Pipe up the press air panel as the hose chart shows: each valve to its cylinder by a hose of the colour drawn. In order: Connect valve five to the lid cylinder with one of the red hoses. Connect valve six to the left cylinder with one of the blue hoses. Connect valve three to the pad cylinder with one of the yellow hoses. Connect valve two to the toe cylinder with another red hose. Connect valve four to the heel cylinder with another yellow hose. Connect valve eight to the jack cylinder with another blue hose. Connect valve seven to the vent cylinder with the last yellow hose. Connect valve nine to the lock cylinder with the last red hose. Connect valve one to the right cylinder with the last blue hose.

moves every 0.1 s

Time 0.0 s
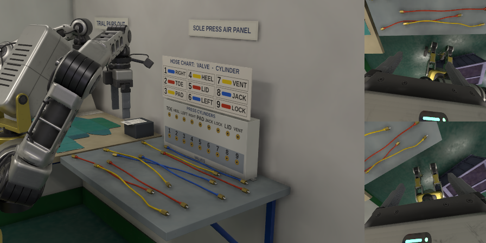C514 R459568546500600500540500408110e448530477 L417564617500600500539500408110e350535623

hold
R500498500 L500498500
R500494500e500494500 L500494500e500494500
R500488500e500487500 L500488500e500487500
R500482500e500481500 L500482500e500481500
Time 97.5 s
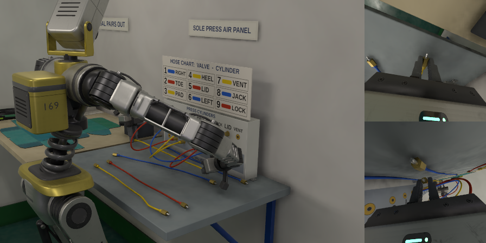C514 R524644628461552576411500454015e520580528 L443646728512599488571500570015e381564698

R456500465500495500500 L455500464
R455500465500494500500 L455501464
R455500465500493501500 L455501465
R457501466500492500500 L456502465500500501500
R462505470499492499500 L461505469503500504500
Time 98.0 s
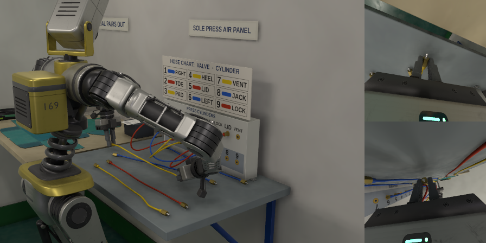C514 R500644610453552572416500445015e517576511 L419646709513599489571499571015e353558693

R468509475498492499500 L467510474505500507500
R477512482497494499500 L477513482507500509500
R486513488497496498510 L486513489508500508510
R494508495498498499509 L494508495505500505509
hold
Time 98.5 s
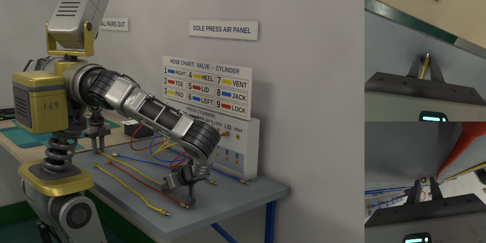C514 R489649601448556565422500438024e516575507 L408651701501600500571499571024e348557690

R500500500
R500500500499499499500 L500499500501500501500
R499497500494499495500 L501494499505500505500
R499494501488500490500e516473515 L502488498509500510500
R500494501485501487500 L503487498511500512500e517502508
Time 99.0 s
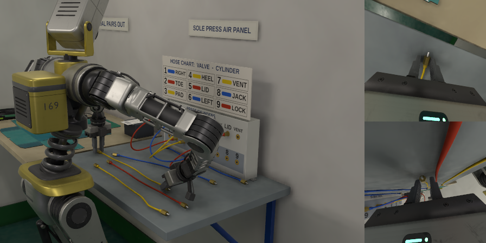C514 R489648601452565559422499437024e519570510 L408649700493600507571500571024e350558691

R500495501485500487500 L503489498512500512500e521503509
R500496501485500488500e512479525 L502492498512500512500e523504509
R500496501484500488500e508489522 L502493498512500512500
R500497501484501487500 L502494498512500513500
R501497501485501487500 L502494499512500513500
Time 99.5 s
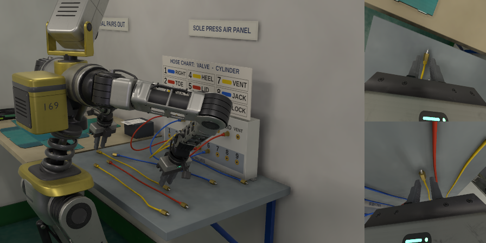C514 R488645602469588537422499437024e526560523 L410644699472592529571500571024e362560696

R501497501485501487500 L502494498511500512500
R500497501484500487500 L501495498511500511500
R500497501484500487500 L501497499507500507500
R500498501485500487500
R499498501485500488500e498493543
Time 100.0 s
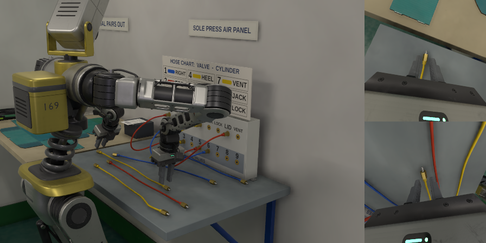C514 R488644602492599510422500437024e528557542 L410642699459581542571500571024e373564697

R499498501485500488500
R499498501485500487500
R499498500484500487500
R499498500484500488500
R499498501485500488500
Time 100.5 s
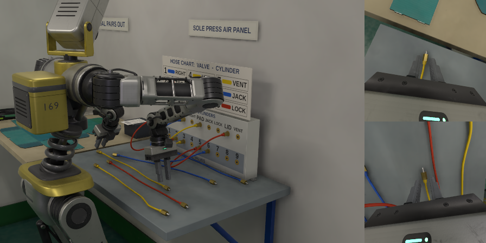C514 R488643603514597482422500438024e523555566 L410642699459581542571500571024e373564697

R499498501485500487500
R499498500485500487500
R499498500485500488500
R499499500487500489500
R500499501491500493500
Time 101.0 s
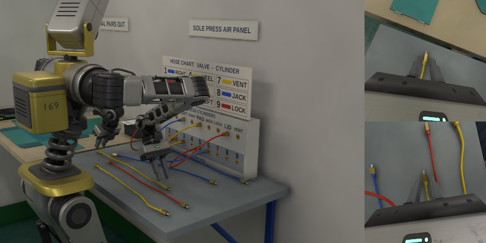C514 R487642603534583457422500438024e513558584 L410642699459581542571500571024e373564697

R500499500496500497500
R500500500
hold
hold
R500500500
R501502499 L500502500
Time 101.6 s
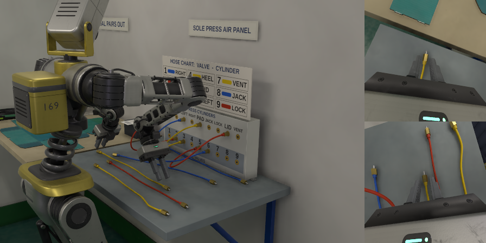C514 R487642603536581454422500438024e511559586 L410642699459581542571500571024e373564697

R503510498500501500500 L498510502500500501500
R506518497500503500500 L497518505
R506520496 L497519506
R504516497 L497516504
R502509498 L498509501
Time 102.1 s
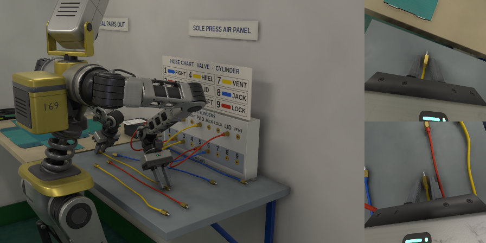C514 R490650601535581453420500440024e511563585 L409650701458581542571500571024e374567697

hold
R500501500
R500501500500500500476 L500501500500499500476
hold
L500501500500500500500
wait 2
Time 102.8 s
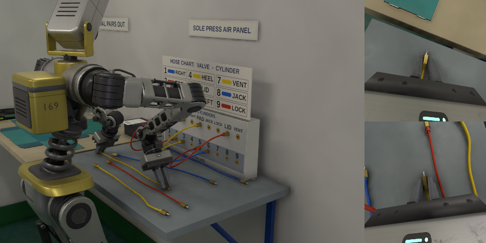C514 R490650601535581453420500440015e511563585 L409650701458581542570500571015e374567697

hold
R500490501500499500500 L500493501500502500500
R500478503500496500500 L501484501499504500500
R501466509500492500500 L502475501499507499500
R501460514499488501500e499468506 L504470501500510499500
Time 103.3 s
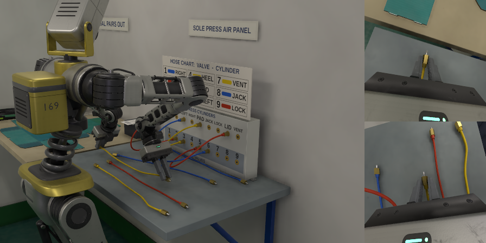C514 R490640604539581456425500433015e512558585 L410642701462581544576500565015e371564697

R502458521498484501500e496468508 L508468502500512499500
R502459525498481500500 L511469502499514499500
R503464528499481500500 L514472503499515499500
R504468530500481500500 L516474504500515499500
R505471531500481500500 L520476504500515499500
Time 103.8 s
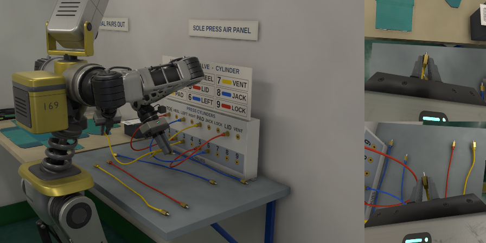C514 R492620618551581470452498412015e509543589 L417627702476582552590499543015e366557697

R504474532500480499500 L522477504500515499500
R505478533500481499500 L523479504500516500500
R505480534501481500500 L525480504500516500500
R505482535501481500500 L527481503500517500500e506488503
R505484535501480500500 L529481503500517499500e507489502
